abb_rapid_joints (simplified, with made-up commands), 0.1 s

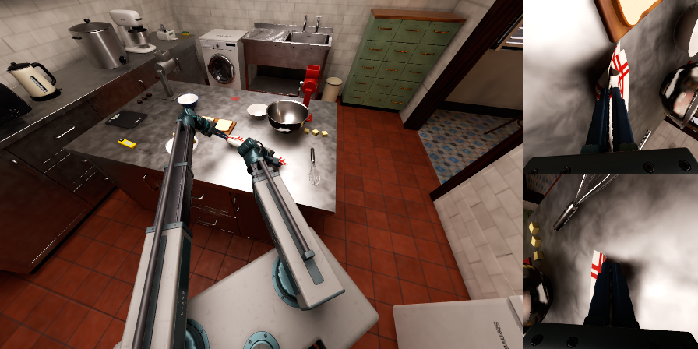R joints 9 11 22 -40 -82 -25, 487 -392 68, 3 -65 -76, -32 71 -63, 2. L joints -19 194 198 39 -75 -147, 810 -246 68, 4 -66 -75, 32 -70 63, 3. Torso joints 659. Camera 28 -38 704, 54 -31 -78, -49 -87 0
T_ROB_R: MoveAbsJ [8.8,10.7,22.2,-40.4,-82.3,-25.2], v10, fine, tool0;
T_ROB_R: g_MoveTo 2.5;
T_ROB_L: MoveAbsJ [-19.1,194.2,198.3,39.0,-75.2,-146.6], v10, fine, tool0;
T_ROB_L: g_MoveTo 3.4;
Set_torso [659.1];

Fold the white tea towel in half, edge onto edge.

T_ROB_R: MoveAbsJ [8.6,10.7,22.1,-32.5,-86.6,-27.9], v400, fine, tool0;
T_ROB_R: g_MoveTo 0.0;
T_ROB_L: MoveAbsJ [-19.0,194.0,198.0,31.6,-80.4,-142.9], v300, fine, tool0;
T_ROB_L: g_MoveTo 6.1;
